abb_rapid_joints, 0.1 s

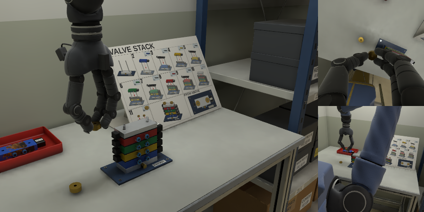R joints 152 15 -132 111 -49 48 -98, 653 -30 162, 0 1 -100, 15 -99 -1, 14, tips 0 -18 176, 15 19 178, -15 18 178. Torso joints 413. Base. Camera 152 331 427, 61 -71 -36, -76 -65 0
MoveAbsJ [152.2,15.4,-131.7,110.5,-49.4,48.3,-98.0], vmax, fine, tool0;
g_MoveTo 14.1;
Set_thumb [0.0,-18.2,175.9];
Set_index [15.2,18.7,178.0];
Set_middle [-15.2,18.2,177.5];
Set_torso [412.7];
Set_base [0.0,0.0,0.0];

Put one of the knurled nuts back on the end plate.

MoveAbsJ [156.0,16.6,-136.2,112.9,-46.5,49.1,-121.9], vmax, fine, tool0;
g_MoveTo 0.0;
Set_thumb [0.0,-4.7,170.8];
Set_index [15.2,6.9,174.1];
Set_middle [-15.2,8.8,174.2];
Set_base [0.0,-0.1,0.0];
